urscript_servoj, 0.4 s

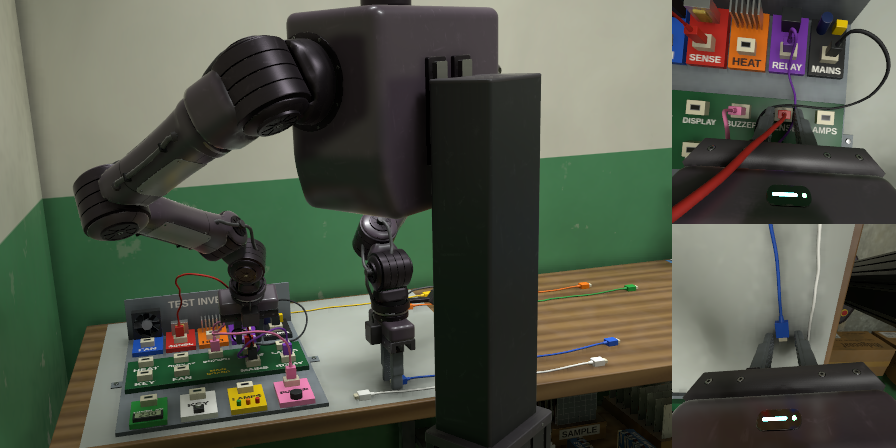R joints 51 42 -118 118 -49 -50 -86, 174 -138 854, 1 0 -100, -87 49 -1, 30. L joints 58 19 -101 86 -34 -38 101, 471 -53 894, 39 -27 -88, -58 -82 0, 28. Torso joints 904. Base. Camera -612 840 1442, 66 -71 -23, -74 -67 -5
servoj([0.8817, 0.7277, -2.0533, 2.0609, -0.8547, -0.8787, -1.4977]) # right
rq_move(186) # right
servoj([1.0177, 0.3266, -1.7639, 1.4943, -0.5849, -0.6645, 1.7557]) # left
rq_move(191) # left
set_torso([0.904])
set_base([0.000, 0.000, 0.0000])

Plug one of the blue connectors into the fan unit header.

servoj([0.8814, 0.7288, -2.0566, 2.0612, -0.8468, -0.8815, -1.5033]) # right
rq_move(255) # right
